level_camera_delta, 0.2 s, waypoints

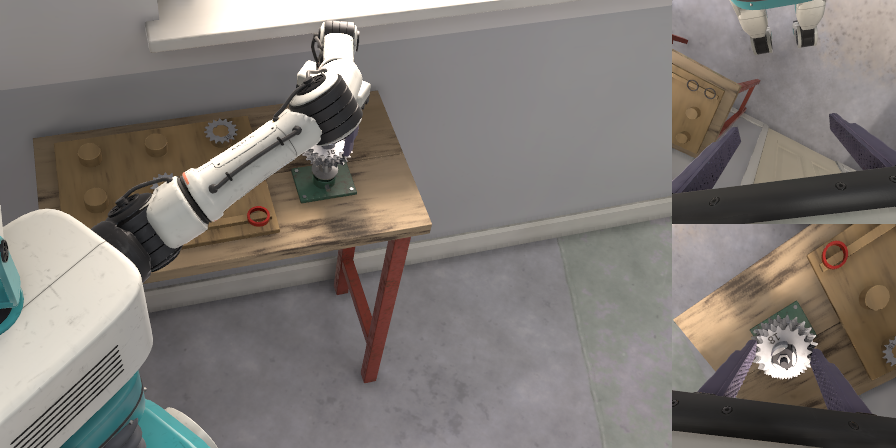R 77 1271 1152, -1 100 0, -91 0 42, 78. L -575 1009 755, 0 100 0, -61 0 -79, 128. Camera 1403, 6 80 60, 100 -7 0

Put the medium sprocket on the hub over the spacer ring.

R500500500500500500507 L500500500
